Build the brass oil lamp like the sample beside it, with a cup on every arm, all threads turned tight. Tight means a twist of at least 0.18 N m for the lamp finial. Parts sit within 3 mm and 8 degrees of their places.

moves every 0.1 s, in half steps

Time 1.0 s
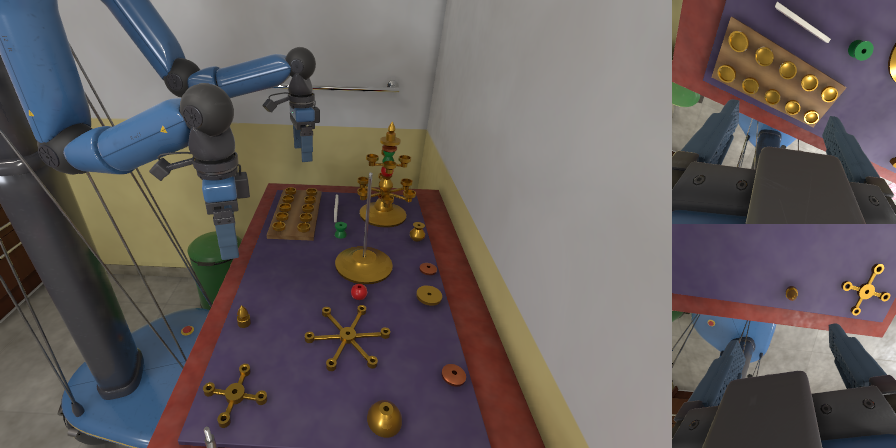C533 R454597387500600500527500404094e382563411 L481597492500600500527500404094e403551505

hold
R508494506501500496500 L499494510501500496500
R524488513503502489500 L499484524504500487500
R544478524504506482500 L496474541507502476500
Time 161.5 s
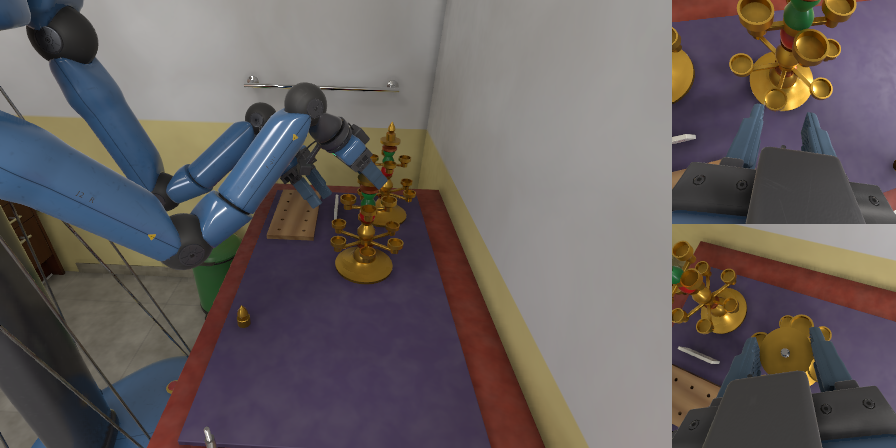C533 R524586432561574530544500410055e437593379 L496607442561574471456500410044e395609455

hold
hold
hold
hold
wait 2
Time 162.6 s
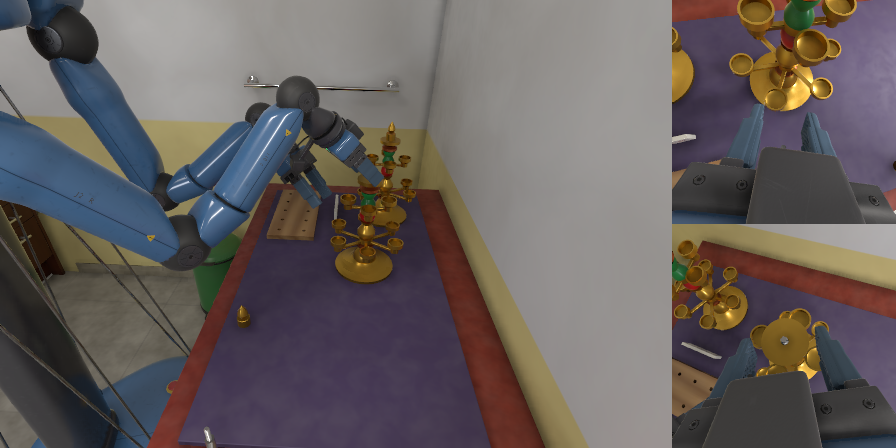C533 R520583429561574530544500410066e436593379 L496607442561574471456500410044e395609455

R451514453
R448540442
R448558436499500501500
R449566435
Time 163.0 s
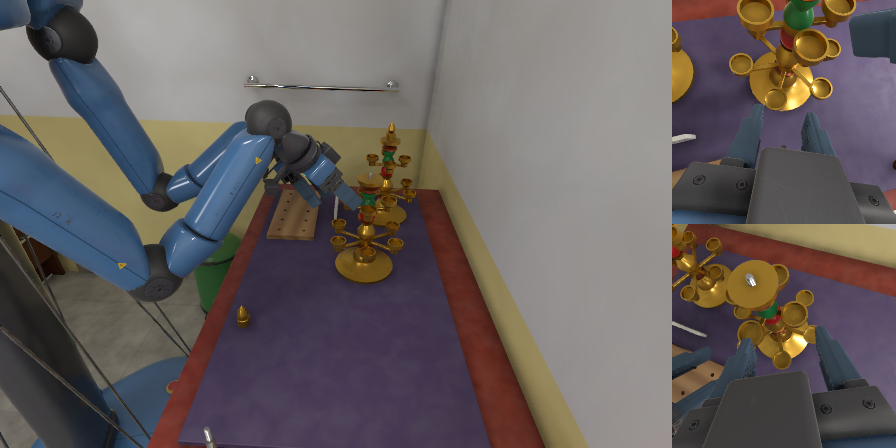C533 R509591418560574529544500410066e425602370 L496606442561574471456500410044e395609455

R451566439
R459554450
R469538463
R483520480
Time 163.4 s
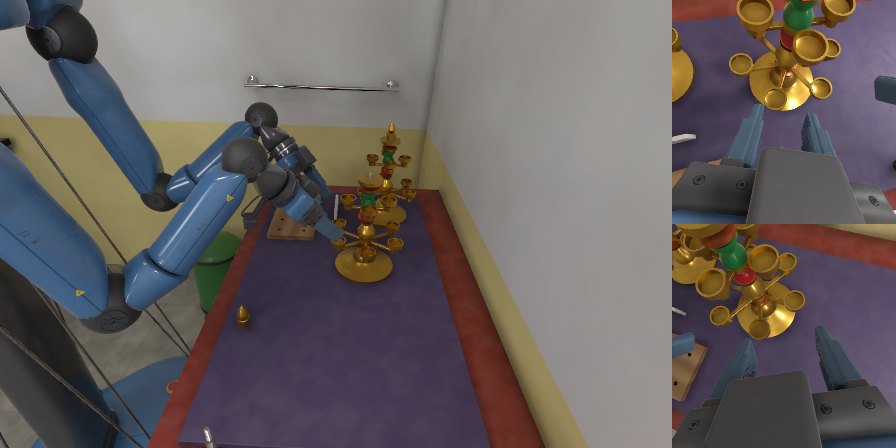C533 R500603406560574529544500410066e411609359 L496606442561574471456500410044e395609455

hold
hold
hold
R500500500
hold
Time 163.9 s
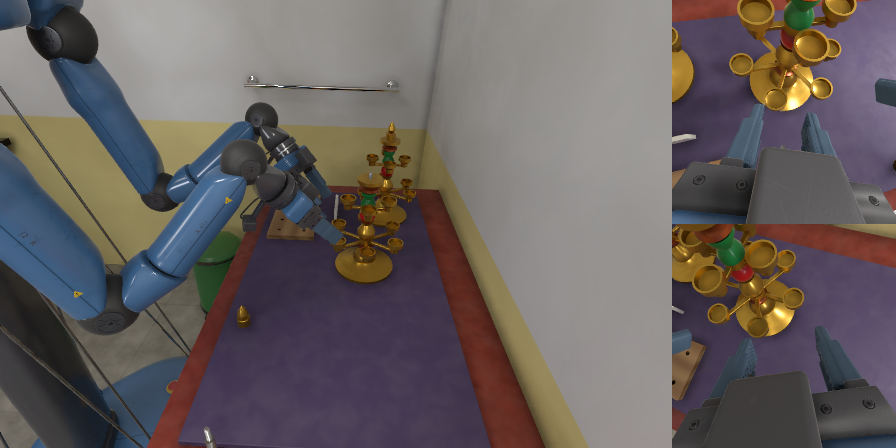C533 R500603406560574529544500410066e410610359 L496606442561574471456500410044e395609455

R500500497
hold
hold
hold
R500496500 L500496500
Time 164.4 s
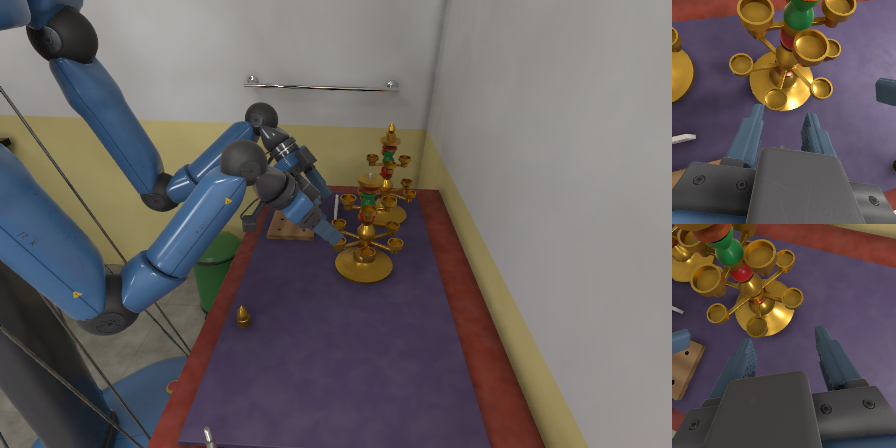C533 R500604406560574529544500410066e410610359 L496606442561574471456500410044e395609455

R500488500e501488501 L500486500e501488499
R500474500e500474500 L500474500e500474500
R500462500e501462501 L500462500e500462500
R500452500e504458501 L499454499e503458500
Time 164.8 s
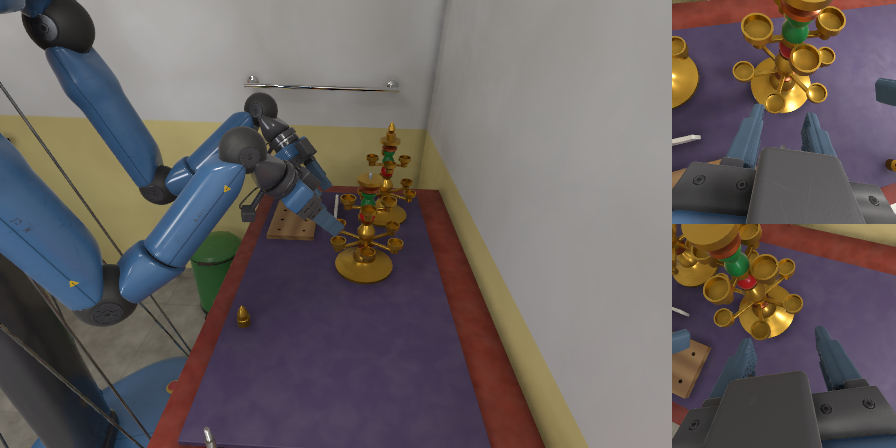C533 R500597406560574529544500410066e410605359 L496600442561574471456500410044e395604455

R500450500e506458503 L499450499e506458500
R500456500e504460501 L500456500e503460500
R500460500e500460500 L500460500e500460500
R500460500e500460500 L500462500e500460500
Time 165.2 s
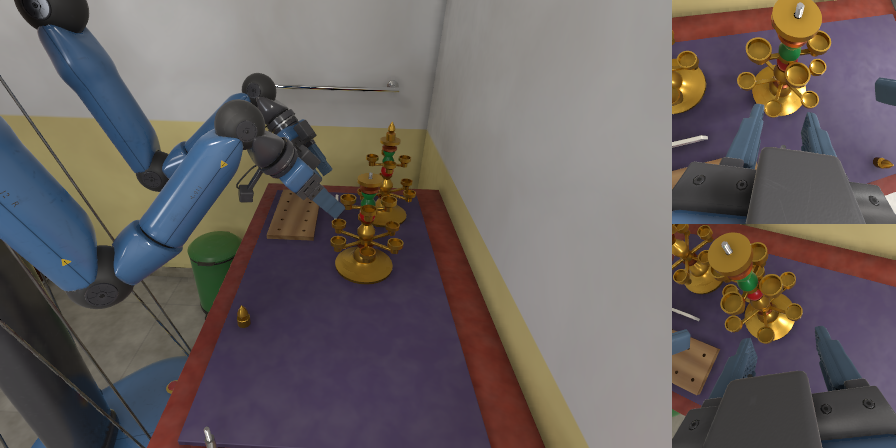C533 R500587406560574529544500410066e411595359 L496590442561574471456500410044e396594455

R499460501e500460500 L500460500e500460500
R499460501e500460500 L500460500e500460500
R499460499e500460500 L500460500e500460500
R499462499e499460499 L499462501e500460500
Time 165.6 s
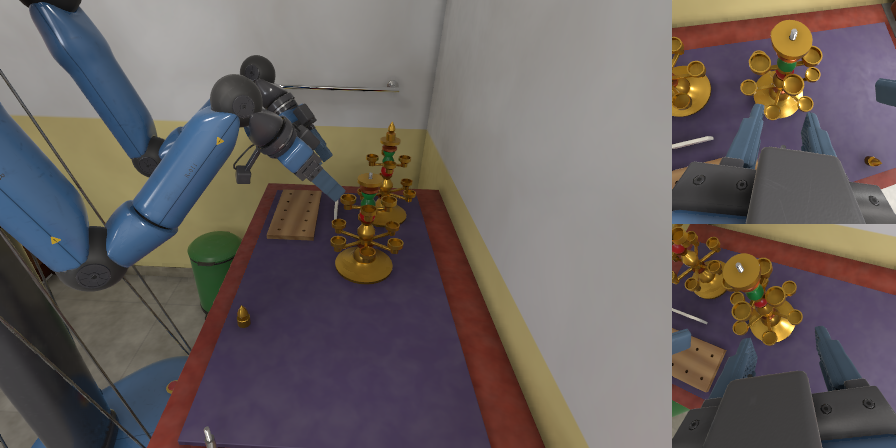C533 R500578406560574529544500410066e411587359 L496581442561574471456500410044e396586455

R500462500e500460500 L500460500e500460500
R500460500e501460501 L500458500e500460500
R500460500e500460500 L499460499e500460500
R500462500e499460499 L499464499e497460500
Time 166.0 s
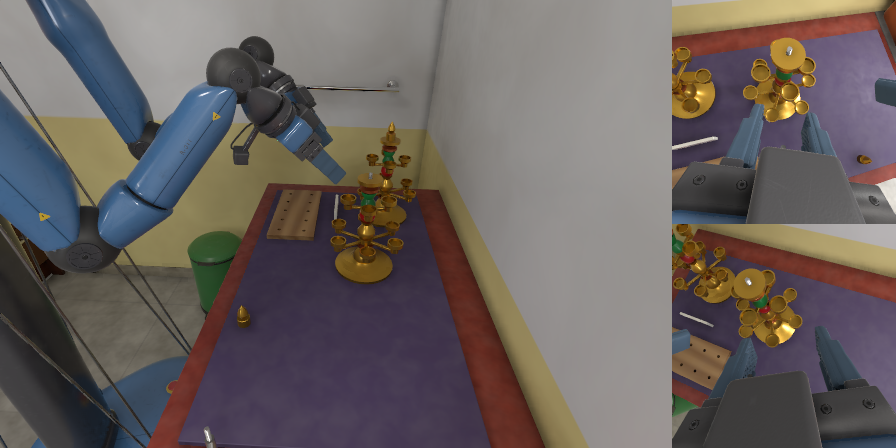C533 R500569406560574529544500410066e411578359 L496572442561574471456500410044e396577455

R500470500e494462497 L500472500e493462499
R500482500e494472497 L500482500e494472500
hold
hold
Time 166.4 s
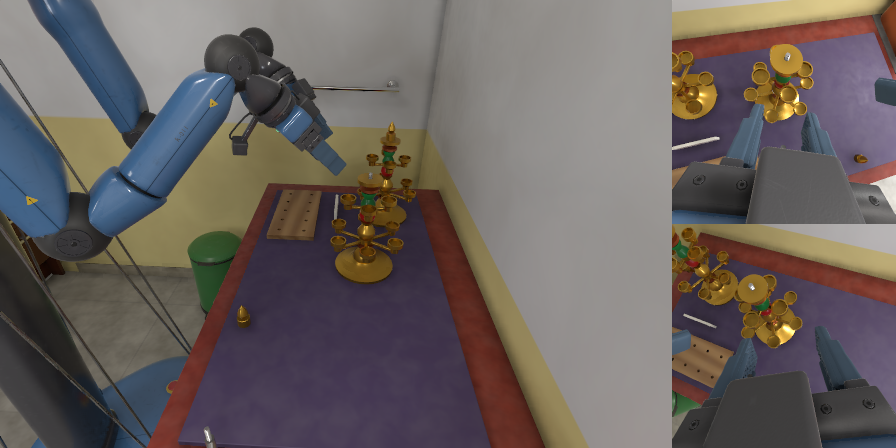C533 R500566406560574529544500410066e410572359 L496569442561574471456500410044e394571455

hold
hold
hold
R487514496499492504476 L486498508
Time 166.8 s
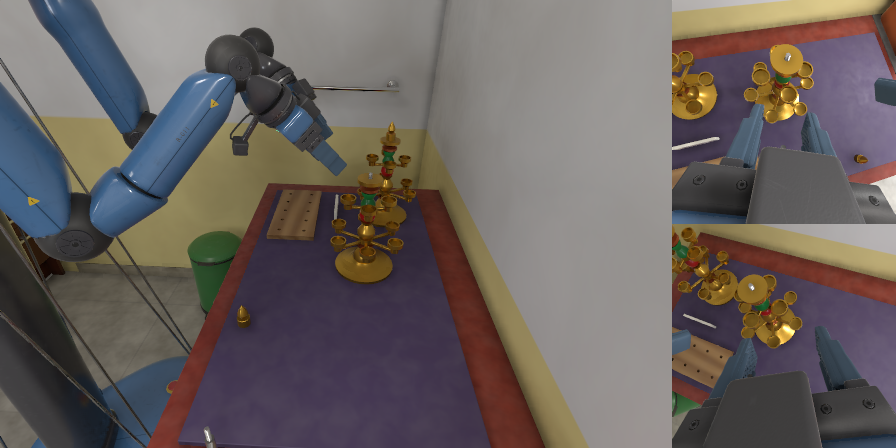C533 R500566406560574529544500410066e410572359 L496569442561574471456500410044e395571455

R476532490496484510500 L475496514
R465548484492478514500 L470496516501500501500
R459558482490474516500 L472496514
R456564479489472517500 L483498508
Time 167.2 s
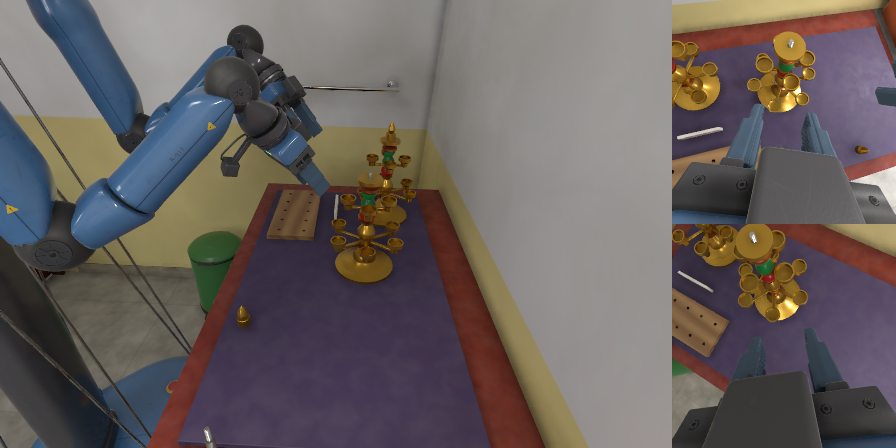C533 R492578403545582534560500420042e405573355 L489569446560574471456500410044e391572456

R453566479486470517500 L494500503
R455566477484470516500
R456564479486470514500
R455564477486470514500
